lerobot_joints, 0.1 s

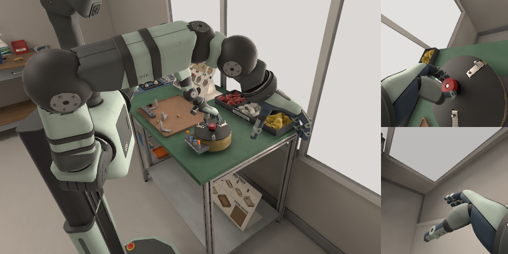R joints 168 24 26 92 45 -36 -29, 525 -249 458, 0 0 -100, 100 0 0, 81, tips 13 -10 103, 18 89 104, 3 89 105, -11 90 102. L joints 136 17 -26 122 -24 21 -29, 456 349 107, -1 0 -100, -100 -3 1, 29, tips 14 -19 104, 20 -60 105, 5 -61 105, -8 -34 48. Torso joints 797. Base. Camera 336 -665 762, 1 84 -54, 100 -6 -7
{"right_j1.pos": 168.3, "right_j2.pos": 24.1, "right_j3.pos": 26.0, "right_j4.pos": 91.8, "right_j5.pos": 44.7, "right_j6.pos": -35.7, "right_j7.pos": -29.1, "right_grip.pos": 100, "right_thumb_x.pos": 12.5, "right_thumb_y.pos": -10.3, "right_thumb_z.pos": 103.3, "right_index_x.pos": 17.8, "right_index_y.pos": 89.0, "right_index_z.pos": 104.3, "right_middle_x.pos": 3.3, "right_middle_y.pos": 89.5, "right_middle_z.pos": 105.3, "right_ring_x.pos": -10.5, "right_ring_y.pos": 89.9, "right_ring_z.pos": 102.2, "left_j1.pos": 136.3, "left_j2.pos": 17.5, "left_j3.pos": -26.0, "left_j4.pos": 121.7, "left_j5.pos": -23.6, "left_j6.pos": 20.5, "left_j7.pos": -28.5, "left_grip.pos": 36, "left_thumb_x.pos": 13.9, "left_thumb_y.pos": -19.0, "left_thumb_z.pos": 104.1, "left_index_x.pos": 20.4, "left_index_y.pos": -59.8, "left_index_z.pos": 105.4, "left_middle_x.pos": 5.3, "left_middle_y.pos": -60.7, "left_middle_z.pos": 105.0, "left_ring_x.pos": -8.2, "left_ring_y.pos": -34.4, "left_ring_z.pos": 48.4, "t1.pos": 796.6, "forward.pos": 0.0, "left.pos": 0.0, "turn_left.pos": 0.0}

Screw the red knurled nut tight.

{"right_j1.pos": 168.1, "right_j2.pos": 24.0, "right_j3.pos": 26.0, "right_j4.pos": 91.7, "right_j5.pos": 44.7, "right_j6.pos": -35.7, "right_j7.pos": -29.2, "right_grip.pos": 100, "right_thumb_x.pos": 12.5, "right_thumb_y.pos": -10.2, "right_thumb_z.pos": 103.3, "right_index_x.pos": 17.8, "right_index_y.pos": 89.0, "right_index_z.pos": 104.3, "right_middle_x.pos": 3.3, "right_middle_y.pos": 89.5, "right_middle_z.pos": 105.3, "right_ring_x.pos": -10.6, "right_ring_y.pos": 89.9, "right_ring_z.pos": 102.2, "left_j1.pos": 134.3, "left_j2.pos": 24.1, "left_j3.pos": -30.3, "left_j4.pos": 112.7, "left_j5.pos": -38.1, "left_j6.pos": 3.0, "left_j7.pos": -55.2, "left_grip.pos": 17, "left_thumb_x.pos": 12.6, "left_thumb_y.pos": -34.5, "left_thumb_z.pos": 100.2, "left_index_x.pos": 19.4, "left_index_y.pos": -51.3, "left_index_z.pos": 103.3, "left_middle_x.pos": 5.3, "left_middle_y.pos": -53.0, "left_middle_z.pos": 102.8, "left_ring_x.pos": -8.2, "left_ring_y.pos": -35.4, "left_ring_z.pos": 47.5, "t1.pos": 796.6, "forward.pos": 0.0, "left.pos": 0.0, "turn_left.pos": 0.0}
